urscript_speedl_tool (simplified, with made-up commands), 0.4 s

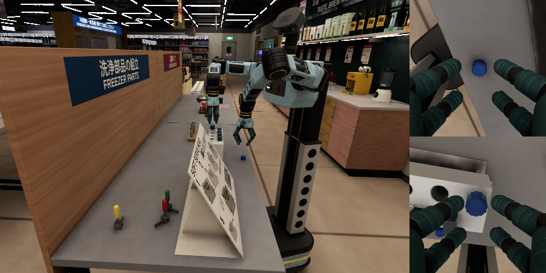R 49 355 1249, 0 100 0, -13 0 99, 24, tips 18 -20 131, 19 20 131, -19 20 131, -19 -20 131. L 212 439 1131, 1 100 -1, -93 1 36, 30, tips 19 23 131, 19 -23 131, -19 -23 131, -19 23 131. Base. Camera 1375, 1 34 94, 100 -2 0

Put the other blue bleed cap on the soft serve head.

right: speedl(in_tool([-0.002, 0.000, 0.009, 0.00, -0.01, -1.91]), a=5)
right: rq_move(200)
right: set_thumb([0.000, 0.000, 0.000])
right: set_index([0.000, 0.000, 0.000])
right: set_middle([0.000, 0.000, 0.000])
right: set_ring([0.000, 0.000, 0.000])
left: speedl(in_tool([-0.037, -0.001, 0.076, 0.00, 0.01, -0.13]), a=5)
left: rq_move(183)
left: set_thumb([0.000, 0.011, 0.002])
left: set_index([0.000, -0.015, 0.004])
left: set_middle([0.000, -0.015, 0.004])
left: set_ring([0.000, 0.017, 0.004])
set_base([0.000, 0.000, 0.000])
